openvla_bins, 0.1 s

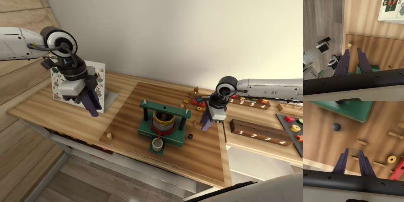R 277 129 590, 0 70 71, 13 -71 70, 32. L -227 39 455, 0 71 70, 5 -70 71, 25. Base. Head -14 45. Camera 553, 0 -71 -71

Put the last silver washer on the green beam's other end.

128 131 132 128 128 128 64 128 128 128 128 128 128 51 128 128 128 128 128
